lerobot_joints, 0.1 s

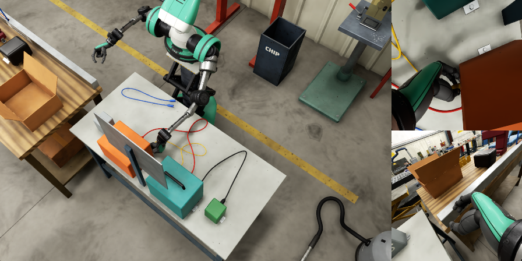R joints -38 49 43 137 32 -51 102, 442 -404 195, 71 41 -57, 50 -87 0, 32, tips 15 23 125, 24 70 125, 6 71 125, -10 40 66, -21 39 60. L joints 63 26 -31 46 57 -87 106, 657 253 58, 25 -80 -55, 8 -55 83, 8, tips 7 -34 123, 29 -54 124, 5 -61 126, -10 -43 56, -22 -42 51. Torso joints 290. Base. Camera 1188 1077 1936, -37 -32 -87, -63 77 -1
{"right_j1.pos": -37.9, "right_j2.pos": 49.1, "right_j3.pos": 42.7, "right_j4.pos": 136.9, "right_j5.pos": 32.0, "right_j6.pos": -50.6, "right_j7.pos": 102.4, "right_grip.pos": 34, "right_thumb_x.pos": 14.6, "right_thumb_y.pos": 23.1, "right_thumb_z.pos": 124.6, "right_index_x.pos": 23.6, "right_index_y.pos": 70.2, "right_index_z.pos": 125.1, "right_middle_x.pos": 6.5, "right_middle_y.pos": 70.8, "right_middle_z.pos": 125.5, "right_ring_x.pos": -10.0, "right_ring_y.pos": 40.2, "right_ring_z.pos": 66.1, "right_little_x.pos": -21.5, "right_little_y.pos": 39.0, "right_little_z.pos": 59.6, "left_j1.pos": 62.7, "left_j2.pos": 26.0, "left_j3.pos": -31.1, "left_j4.pos": 45.6, "left_j5.pos": 57.3, "left_j6.pos": -86.8, "left_j7.pos": 105.8, "left_grip.pos": 8, "left_thumb_x.pos": 7.2, "left_thumb_y.pos": -34.2, "left_thumb_z.pos": 123.5, "left_index_x.pos": 28.7, "left_index_y.pos": -54.0, "left_index_z.pos": 123.9, "left_middle_x.pos": 5.2, "left_middle_y.pos": -60.6, "left_middle_z.pos": 126.2, "left_ring_x.pos": -9.8, "left_ring_y.pos": -43.4, "left_ring_z.pos": 56.4, "left_little_x.pos": -21.6, "left_little_y.pos": -42.1, "left_little_z.pos": 51.3, "t1.pos": 290.3, "forward.pos": 0.0, "left.pos": 0.0, "turn_left.pos": 0.0}

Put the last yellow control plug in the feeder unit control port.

{"right_j1.pos": -38.1, "right_j2.pos": 49.0, "right_j3.pos": 42.8, "right_j4.pos": 136.8, "right_j5.pos": 32.2, "right_j6.pos": -50.5, "right_j7.pos": 102.2, "right_grip.pos": 33, "right_thumb_x.pos": 14.7, "right_thumb_y.pos": 23.1, "right_thumb_z.pos": 124.6, "right_index_x.pos": 23.4, "right_index_y.pos": 70.0, "right_index_z.pos": 125.1, "right_middle_x.pos": 6.5, "right_middle_y.pos": 70.8, "right_middle_z.pos": 125.5, "right_ring_x.pos": -10.1, "right_ring_y.pos": 40.5, "right_ring_z.pos": 65.6, "right_little_x.pos": -21.0, "right_little_y.pos": 39.1, "right_little_z.pos": 58.9, "left_j1.pos": 61.1, "left_j2.pos": 26.8, "left_j3.pos": -30.6, "left_j4.pos": 48.7, "left_j5.pos": 57.7, "left_j6.pos": -86.7, "left_j7.pos": 106.4, "left_grip.pos": 0, "left_thumb_x.pos": 10.2, "left_thumb_y.pos": -46.2, "left_thumb_z.pos": 120.5, "left_index_x.pos": 25.7, "left_index_y.pos": -50.0, "left_index_z.pos": 122.9, "left_middle_x.pos": 5.2, "left_middle_y.pos": -54.6, "left_middle_z.pos": 124.2, "left_ring_x.pos": -9.9, "left_ring_y.pos": -43.5, "left_ring_z.pos": 56.2, "left_little_x.pos": -21.2, "left_little_y.pos": -42.1, "left_little_z.pos": 51.2, "t1.pos": 290.3, "forward.pos": 0.2, "left.pos": 0.0, "turn_left.pos": 0.0}
